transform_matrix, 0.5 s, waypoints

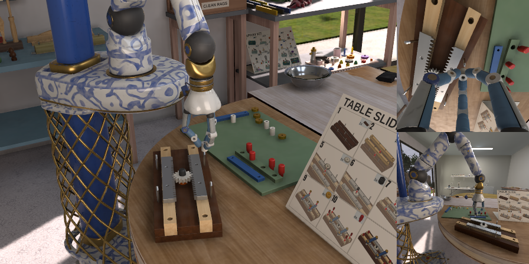R 420 -214 872, 0 0 -100, 90 44 0, 11, tips 0 -13 146, 12 7 146, -12 7 147. Base. Camera 937 -1207 1426, -43 80 -42, 89 45 -4
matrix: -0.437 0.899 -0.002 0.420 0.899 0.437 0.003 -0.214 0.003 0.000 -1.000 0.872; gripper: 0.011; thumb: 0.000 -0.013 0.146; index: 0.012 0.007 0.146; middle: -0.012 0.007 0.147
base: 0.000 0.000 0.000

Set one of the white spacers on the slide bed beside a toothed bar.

matrix: -0.437 0.900 -0.002 0.414 0.900 0.437 0.003 -0.205 0.003 0.000 -1.000 0.868; gripper: 0.000; thumb: 0.000 -0.006 0.143; index: 0.002 0.002 0.141; middle: -0.001 0.000 0.140
